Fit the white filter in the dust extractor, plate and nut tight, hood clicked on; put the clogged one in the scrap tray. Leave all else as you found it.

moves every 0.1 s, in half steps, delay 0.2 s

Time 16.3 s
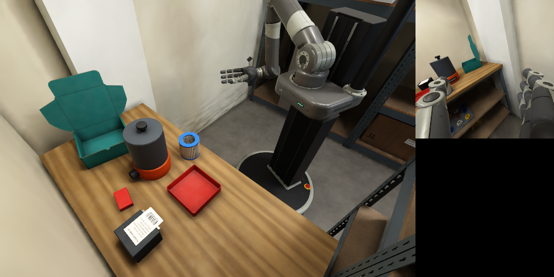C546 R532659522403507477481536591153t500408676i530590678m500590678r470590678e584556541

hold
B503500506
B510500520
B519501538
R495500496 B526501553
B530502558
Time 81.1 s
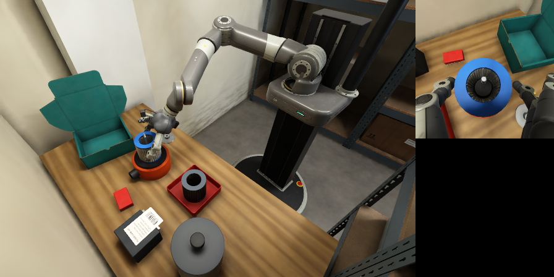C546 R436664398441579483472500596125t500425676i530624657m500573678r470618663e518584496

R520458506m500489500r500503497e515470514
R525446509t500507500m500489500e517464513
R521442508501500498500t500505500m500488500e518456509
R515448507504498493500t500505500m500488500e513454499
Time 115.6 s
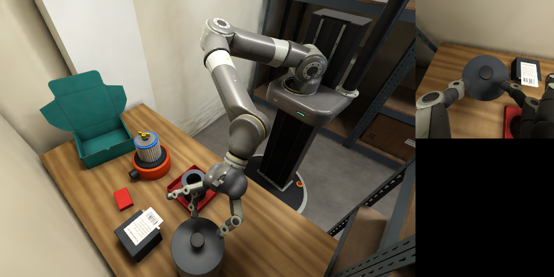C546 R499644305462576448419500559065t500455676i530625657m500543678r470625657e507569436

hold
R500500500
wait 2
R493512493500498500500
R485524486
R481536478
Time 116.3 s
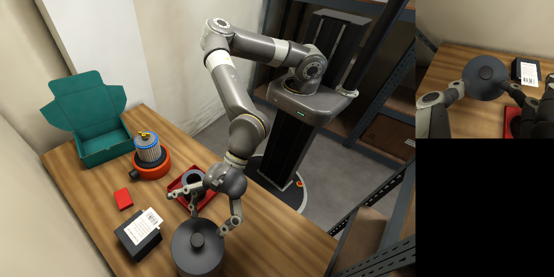C546 R499644305462576448419500559065t500455676i530625657m500543678r470625657e507570436

R478542474499500502500e493538477
R480540475e494538475
R484534480e497530479
R489522484e498520485
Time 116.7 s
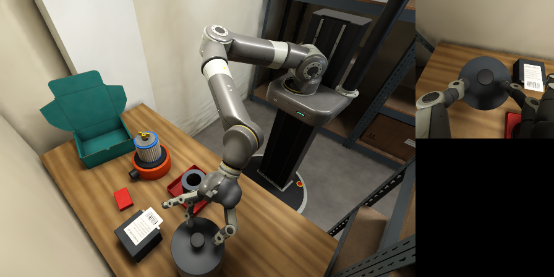C546 R495652300462576448419500558065t500455676i530625657m500543678r470625657e506577431

R492516490e498516492
R496508495
hold
hold
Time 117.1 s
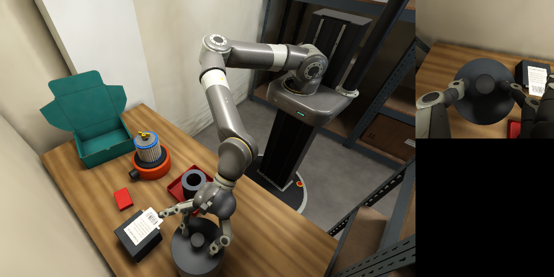C546 R492657297462576447419500558065t500455676i530625657m500543678r470625657e506580429

hold
Rt500505500m500495500
hold
Rt500505500m500495500
Rt500505500m500495500
Rt500505500m500495500
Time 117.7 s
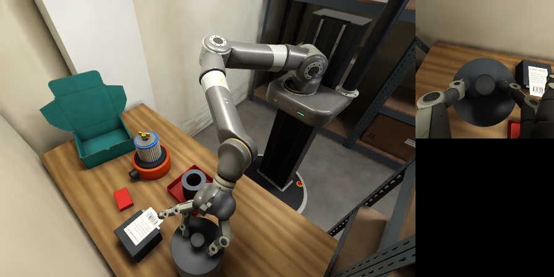C546 R492657297462576447419500558057t500459676i530625657m500539678r470625657e506580429

Rt500505500m500495500
Rt500505500m500495500
Rt500505500m500495500
Rt500505500m500495500
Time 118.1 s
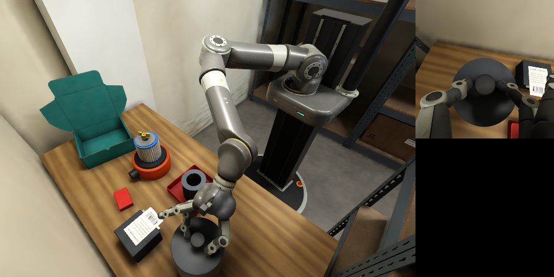C546 R492657297462576447419500558048t500463676i530625657m500534678r470625657e506580429

Rt500505500m500495500
Rt500505500m500495500
Rt500505500m500499500
Rt500505500
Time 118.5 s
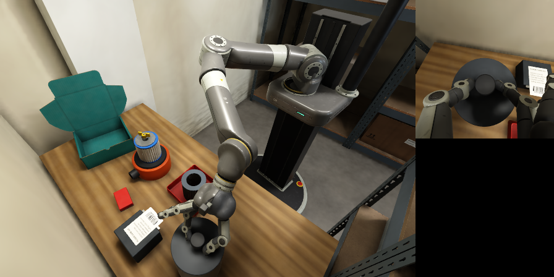C546 R492657297462576447419500558038t500467676i530625657m500529678r470625657e506580429

Rt500510497i500497503m500484495r500498501
Rt500520493i500493506m500467487r500495504
Rt500528488i500493506m500456478r500493506
R500490500i500492506m500458479r500492506
R500472500t500528489i500492506m500458479r500492506
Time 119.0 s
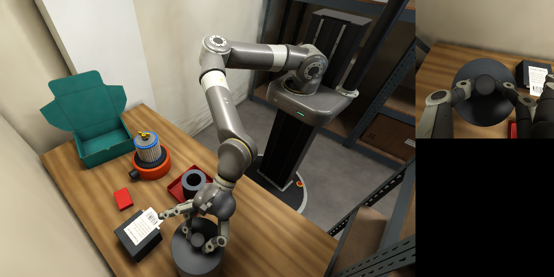C546 R492657297462576447419500558032t500471676i530620661m500526678r470621660e506580429

R496444507502502501500i500492506r500492506e507460507
R490416520502506501500i500492505r500492505e510446518
R484398533503510499500i500492505r500492505e513436527
R478392543503514499500i500492505r500492505e518428535
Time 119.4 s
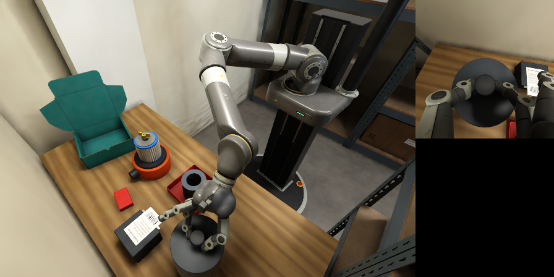C546 R491649298462576448420500560030t500472675i530611668m500525677r470612667e507573431

R474388548501516498500i500492504r500492505e523426538
R473386549501516498500i500494503r500492504e526428538
R471388553503516499500e529432537
R466394557503516499500i500495502
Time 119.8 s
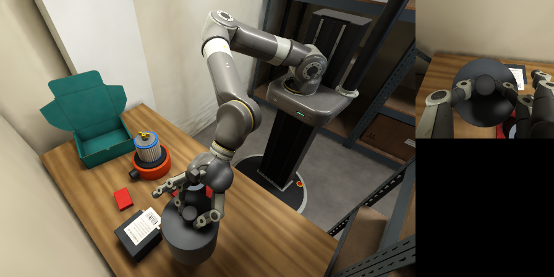C546 R486626308457577453426500568030t500472675i530601674m500525677r470602673e511558439

R463404566501516498500r500496501
R456414576501518498500e528454553
R449432588502520501500e525466558
R443450597502520501500e525474565
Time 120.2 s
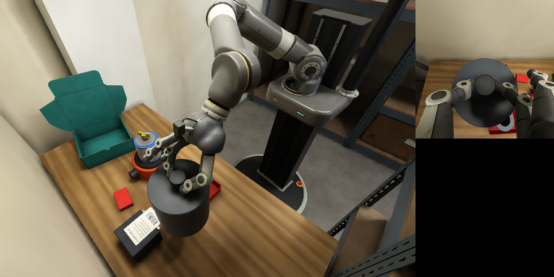C546 R479604321452578459435500576030t500472675i530596676m500525677r470595676e518546450

R442466603500518500500e523484569
R441482604500516500500e520494572
R440494606501516503500e517502570
R441502604499516502500e516506567
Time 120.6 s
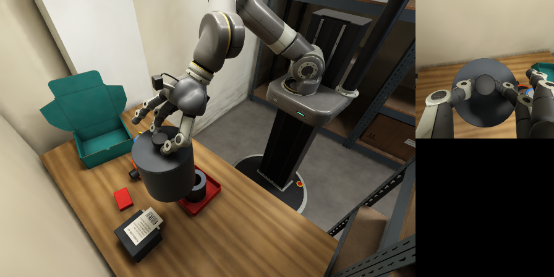C546 R466595343447578466446500584030t500472675i530595676m500525677r470594676e523542465

R440504606499518502500e519508564
R440504606502516501500e518512561
R441504604502516501500e518512557
R441502604499516502500e519512552
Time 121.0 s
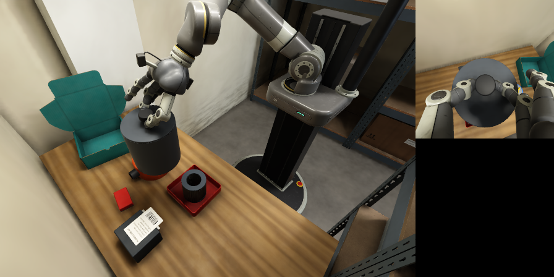C546 R451595369442577473458500591030t500472675i530595676m500525677r470594676e526545480

R445502598499516502500e518514547
R452502586501514503500e514514537
R464502565502510501500e510510525
R476500542500506500500e506504516
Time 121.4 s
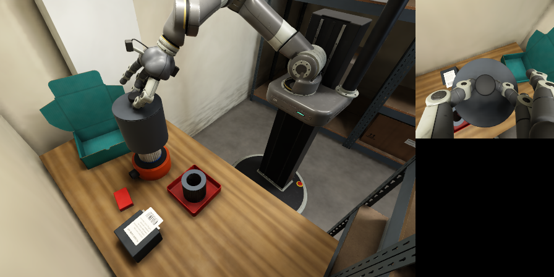C546 R439596390438576480469500595030t500472675i530595676m500525677r470594676e530548490

R487498525500504500500
R496498510
hold
hold
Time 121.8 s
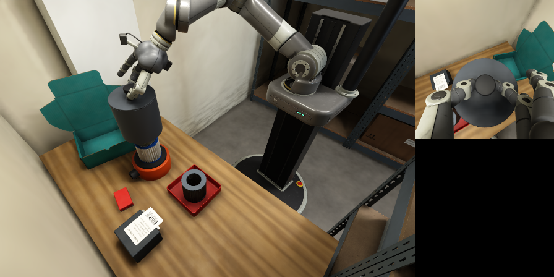C546 R435597397438576481471500596030t500472675i530595676m500525677r470594676e531549493

hold
hold
R500518500
R501540498
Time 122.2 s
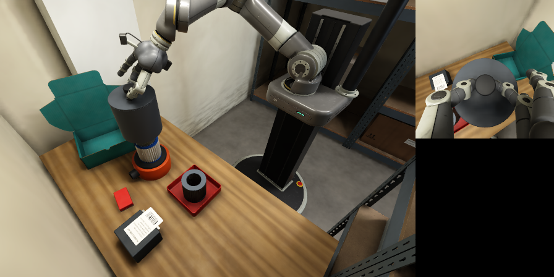C546 R435597397438576482472500596030t500472675i530595676m500525677r470594676e531549493

R501564498e487528506
R502578497e483536508
R502586497e481538507
R501584498e482538505
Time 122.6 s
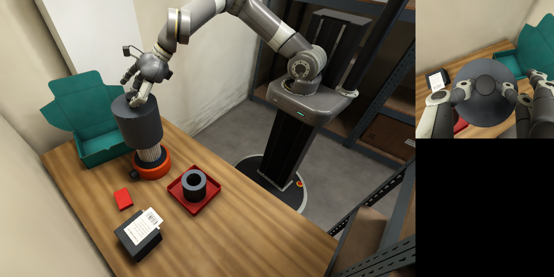C546 R435610396438576482472500596030t500472675i530595676m500525677r470594676e528554494

R501584498e482540505
R502576501e483540504
R502558501
R502540501
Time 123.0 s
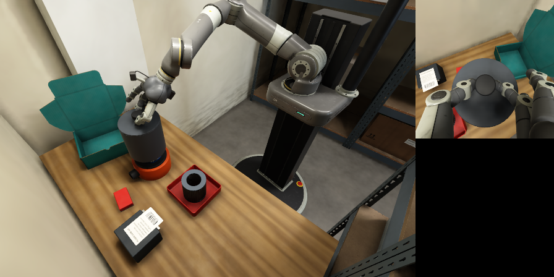C546 R435629396438576482472500596030t500472675i530595676m500525677r470594676e524563495

R503528499
R503522499
R501518503
R501516506
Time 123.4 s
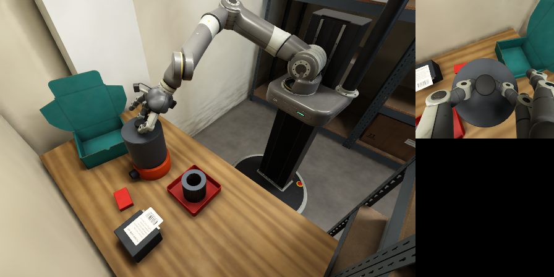C546 R435636396438576482472500596030t500472675i530595676m500525677r470594676e523566495

R501518506e497518505
R501520506
R500528504
R499532502
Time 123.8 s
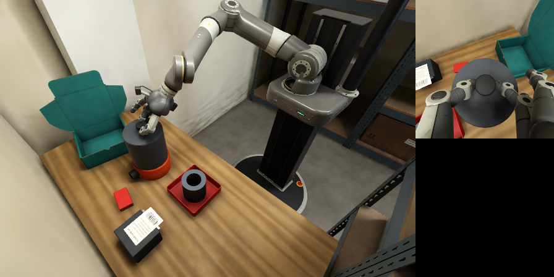C546 R435638397437575481471501596030t500472675i530595676m500525677r470594676e523569496

R499534502
hold
hold
R497522501
R499512502
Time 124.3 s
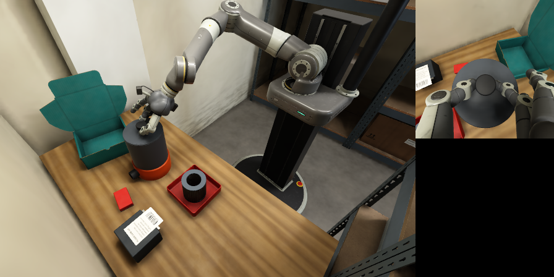C546 R436639397437575480471502596030t500472675i530595676m500525677r470594676e523570497

R499502502
R500494500
R500492500e497496493
Re498500496
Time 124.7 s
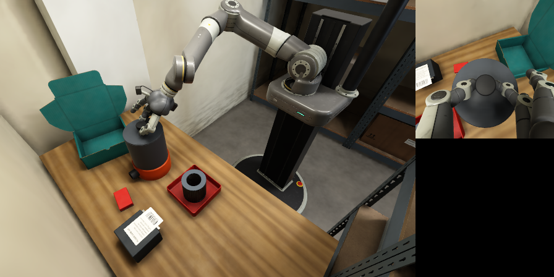C546 R435639397438576480472502596030t500472675i530595676m500525677r470594676e523568496

hold
hold
R500496500t500521492m500467486
R500498500t500507498m500488497
Rt500499500m500501500
